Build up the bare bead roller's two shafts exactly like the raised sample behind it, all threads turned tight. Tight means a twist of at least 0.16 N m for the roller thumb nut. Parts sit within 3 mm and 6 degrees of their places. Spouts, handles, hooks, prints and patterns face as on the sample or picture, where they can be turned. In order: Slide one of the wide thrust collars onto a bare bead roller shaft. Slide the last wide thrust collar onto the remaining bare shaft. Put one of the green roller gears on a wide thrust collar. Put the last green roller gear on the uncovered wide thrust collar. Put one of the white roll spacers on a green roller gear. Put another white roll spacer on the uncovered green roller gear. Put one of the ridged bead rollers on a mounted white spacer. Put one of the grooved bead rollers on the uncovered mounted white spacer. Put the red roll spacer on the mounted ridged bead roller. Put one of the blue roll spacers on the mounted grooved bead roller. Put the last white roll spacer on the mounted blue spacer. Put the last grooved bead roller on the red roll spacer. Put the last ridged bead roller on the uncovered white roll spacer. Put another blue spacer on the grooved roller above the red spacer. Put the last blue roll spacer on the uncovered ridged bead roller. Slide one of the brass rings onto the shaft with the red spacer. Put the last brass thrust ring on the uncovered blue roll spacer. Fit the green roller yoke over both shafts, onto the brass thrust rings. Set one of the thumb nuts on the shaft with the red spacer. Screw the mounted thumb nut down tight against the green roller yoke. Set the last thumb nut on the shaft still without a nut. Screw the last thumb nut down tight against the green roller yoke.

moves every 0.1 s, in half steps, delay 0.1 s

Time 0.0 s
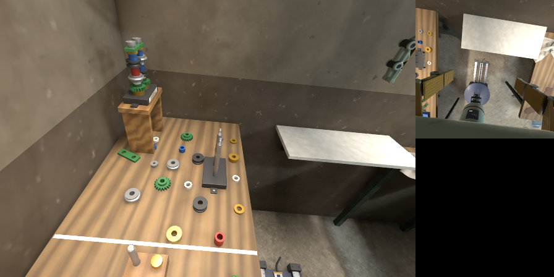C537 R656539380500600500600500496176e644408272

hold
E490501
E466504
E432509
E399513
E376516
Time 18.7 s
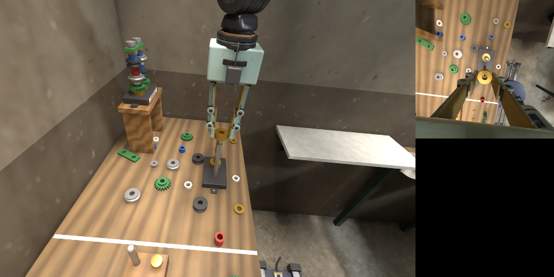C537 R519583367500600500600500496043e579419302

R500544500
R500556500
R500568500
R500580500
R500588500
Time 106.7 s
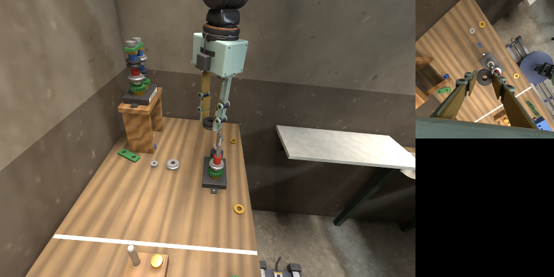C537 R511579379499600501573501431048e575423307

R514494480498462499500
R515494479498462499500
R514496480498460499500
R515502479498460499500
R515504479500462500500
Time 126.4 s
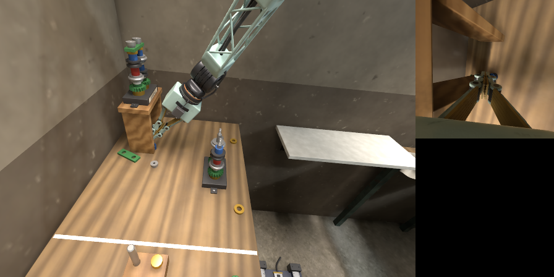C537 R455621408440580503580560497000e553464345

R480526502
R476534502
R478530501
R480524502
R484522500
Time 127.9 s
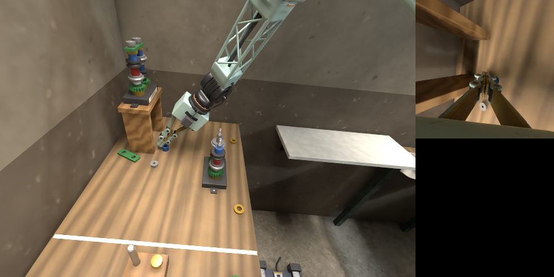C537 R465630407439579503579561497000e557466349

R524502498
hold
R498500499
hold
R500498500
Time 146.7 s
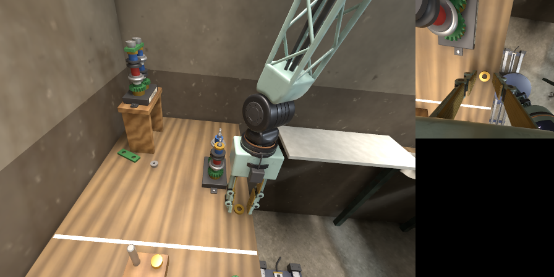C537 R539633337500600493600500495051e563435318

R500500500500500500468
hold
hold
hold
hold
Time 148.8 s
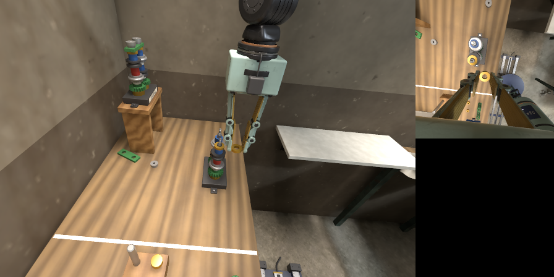C537 R529580361500600493600500495032e585417302

R455496597
R463514580
R475518555
R487512527
hold
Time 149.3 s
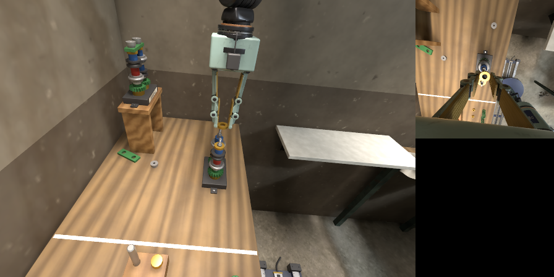C537 R520580381500600491600499495032e578425314

hold
hold
R499516502
R500532500
R500546500
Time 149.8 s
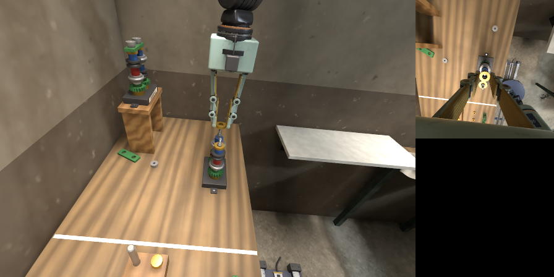C537 R520582381500600493600500495032e577426314

R500544500
R500538500
R500528500500500500515
R500512500
hold
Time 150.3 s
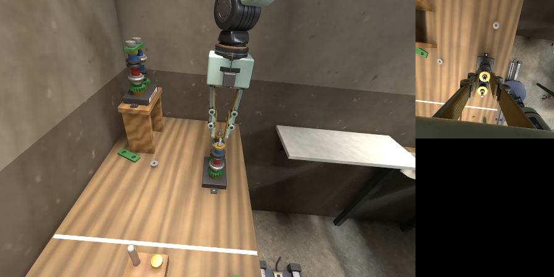C537 R520592381500600492600500495040e575429318

hold
R500500500
hold
hold
R500482500
R497460501
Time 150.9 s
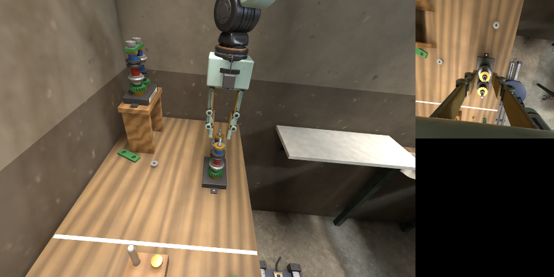C537 R520591381500600493600500495047e575429317

R490428501503502499500
R476418502504502500540
R442448503507500500540
R409492509510500499540
R389528512513502498540
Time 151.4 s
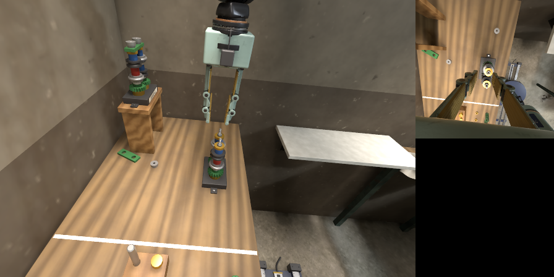C537 R511576382499600497600501494056e573426311

R393536509514502499540
R397544509516502500531
R398552508515502502500
R403558508515502502500
R404562509515502502500
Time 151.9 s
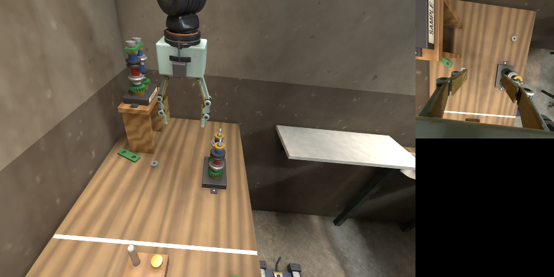C537 R484587384502600508600498492108e553438312

R407568508515502502500
R410570508517500503500
R413570507517500503500
R410572508517502503500
R410572508517502503500
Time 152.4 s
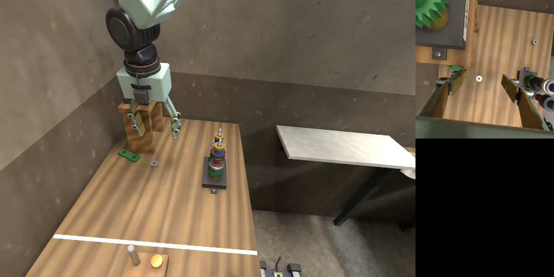C537 R460604386504598520599498490108e533455313

R412572509517500503500
R413572507517500503500
R415570506515500502500
R434556506512500503500
R456538504510500503500
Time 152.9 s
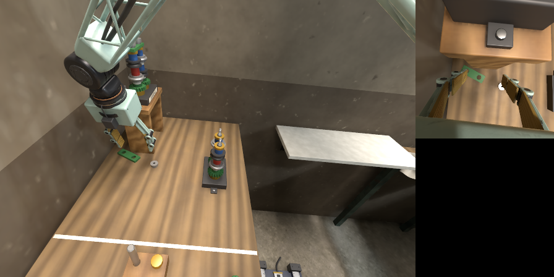C537 R438622388506595531599498488108e515475312

R477518503
hold
hold
hold
R494512503
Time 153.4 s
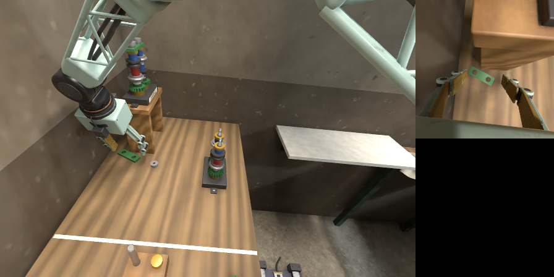C537 R433625389504594534599500488108e513478312

R488520509
R488528512
R494528510
R497524510502500501500
R498520508
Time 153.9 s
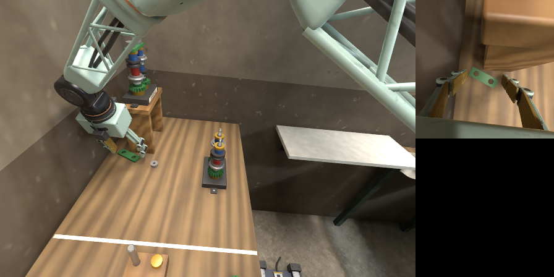C537 R431631391504594534599500488108e511484314

R500512504
hold
hold
R501500498500500500484
hold
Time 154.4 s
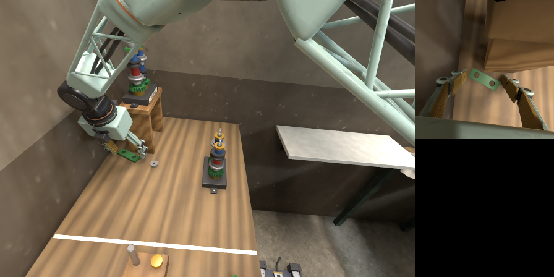C537 R431633392504594534599500488108e510485314

R500500500
hold
hold
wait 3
R502498489
R502496476
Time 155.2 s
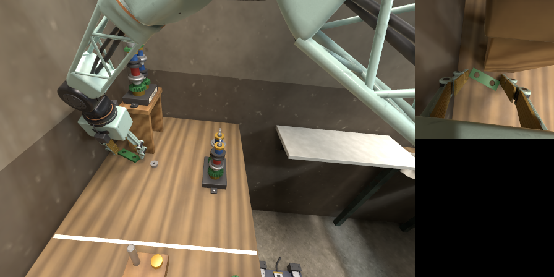C537 R431633392504594534599500488100e511484314

R502496457
R503496444
R503498439
R504498442
R504502454
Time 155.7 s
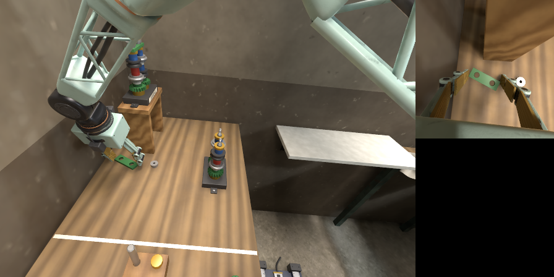C537 R432633379503593535599501488100e510478306

R503500467498500499500
R503500483
hold
hold
hold
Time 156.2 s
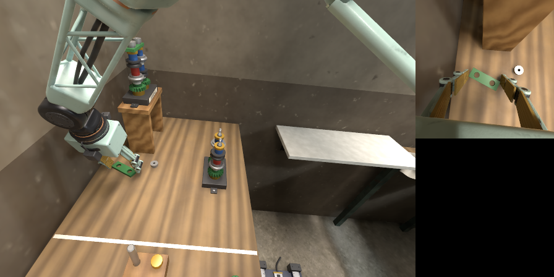C537 R433633373504594535599500488100e510477304

R500500500500500500510
R498500499500500500509
hold
hold
R501492498
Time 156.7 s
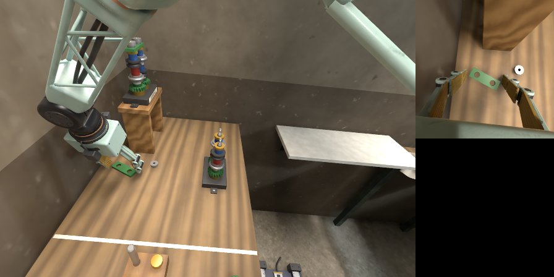C537 R432633373504594534599500488110e509477304

R500478493
R499470490497494501500
R500476493496484500500
R504486498493474500500
R503490499490468501500
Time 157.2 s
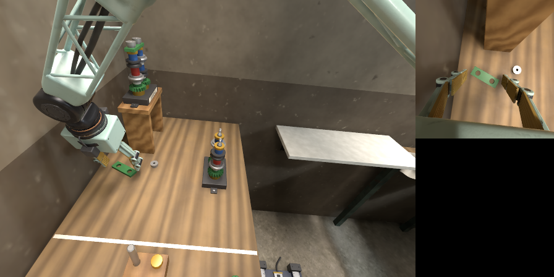C537 R432628371501594533600500496109e513472303

R503490502488466500460
R501494503488464497460
R502494501488464497460
R501494503488464497460
R502496504488464497464
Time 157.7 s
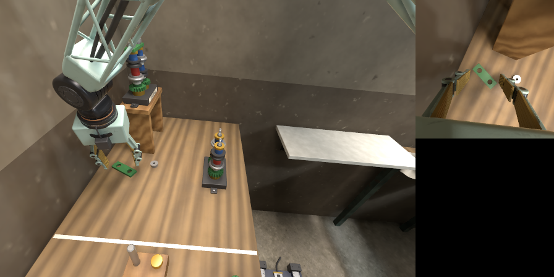C537 R433626371494597523596500528079e518468308

R501498503489464496500
R499496502490464497500
R499496502490464497500
R501496503490466494500
R501496503490464494500
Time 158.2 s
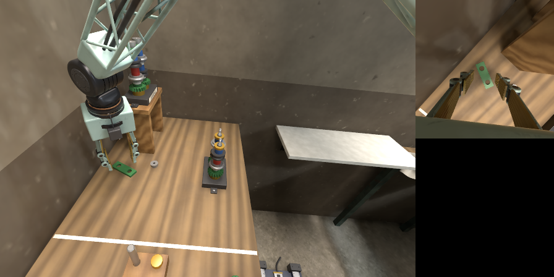C537 R433625372492599512581500559060e520470313

R499498502491464492500
R501498503492464493500
R499498502492466493500
R498496503493466492500
R496498502495470493500
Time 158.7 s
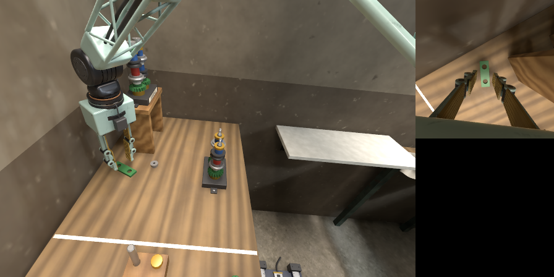C537 R433624373496600502558500582050e519475317

R498502499497478494500
R500500500499488497500
hold
R500498500500500500500
hold
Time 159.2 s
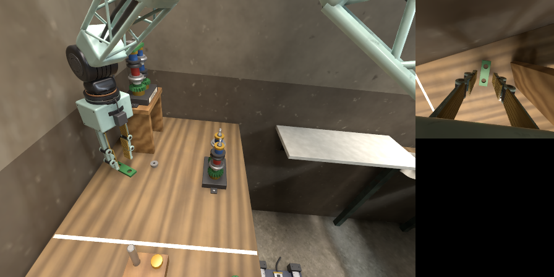C537 R433623373500600500545500589050e517477318

hold
R500520500
R500540500
R500550500
R500540500
R500522500
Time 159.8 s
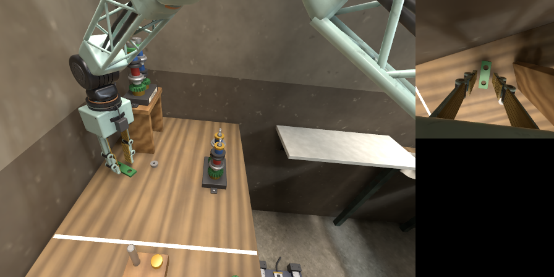C537 R433631373500600500546500589050e515482319

R500508500
hold
R500500500500500500468
hold
hold
